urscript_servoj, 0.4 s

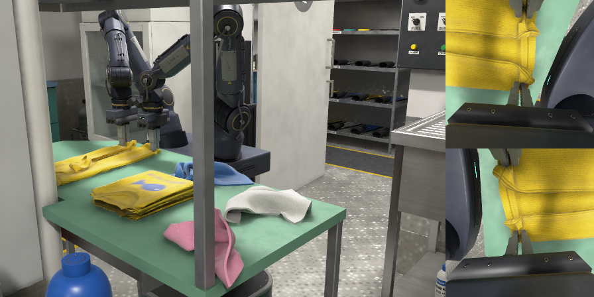R joints -12 22 25 123 -32 54 -44, 316 -66 884, 0 0 -100, 97 22 0, 7. L joints -9 20 33 128 -32 54 -12, 283 63 884, 0 0 -100, -98 -22 0, 4. Torso joints 435. Base. Camera 1189 1248 1267, -70 -67 -26, -69 72 0
servoj([-0.2099, 0.3858, 0.4426, 2.1411, -0.5567, 0.9492, -0.7596]) # right
rq_move(240) # right
servoj([-0.1581, 0.3519, 0.5771, 2.2283, -0.5664, 0.9418, -0.2116]) # left
rq_move(246) # left
set_torso([0.435])
set_base([0.000, 0.000, 0.0000])

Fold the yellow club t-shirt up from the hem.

servoj([-0.2090, 0.2934, 0.4869, 2.0650, -0.4619, 1.0967, -0.8323]) # right
rq_move(241) # right
servoj([-0.1439, 0.2456, 0.6282, 2.1474, -0.4461, 1.0907, -0.3117]) # left
rq_move(242) # left
